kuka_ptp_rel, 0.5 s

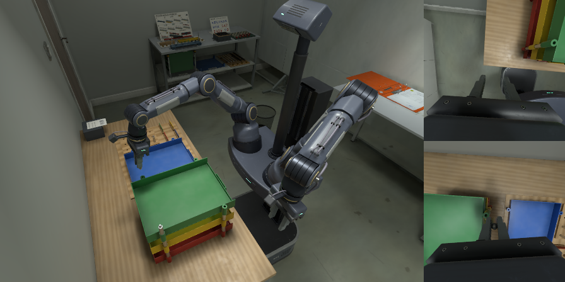R joints -23 52 -10 47 -13 78 9, 643 -79 274, 17 3 -99, 15 -99 0, 13. L joints 28 -14 3 114 -16 64 -21, 302 381 280, 14 0 -99, 0 -100 0, 40. Torso joints 486. Base. Camera 680 663 977, -34 -68 -65, -90 44 0

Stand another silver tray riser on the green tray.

R: PTP_REL {A1 -1.30, A2 2.52, A3 0.31, A4 -1.65, A5 -0.01, A6 -0.16, A7 1.23}
R: GRIP(0.0)
